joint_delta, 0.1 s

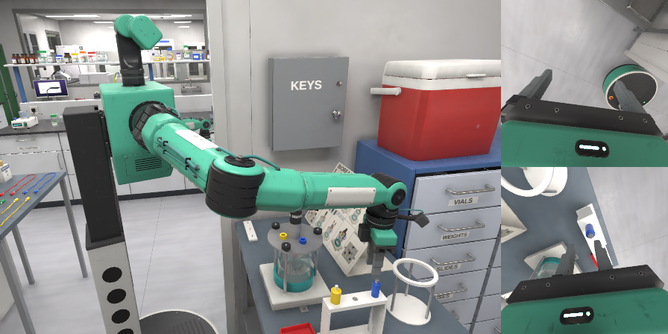R joints 54 83 -65 81 -93 79 28, 494 -680 218, -1 -1 -100, -50 -87 1, 34. L joints 7 64 -7 86 64 -88 0, 482 626 131, 0 0 -100, 0 -100 0, 110. Torso joints 825. Base. Camera -71 -1137 736, 41 84 -35, 90 -44 -2

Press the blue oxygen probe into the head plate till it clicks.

R496497499481499494512500 L500500500500500500500500 B500500500
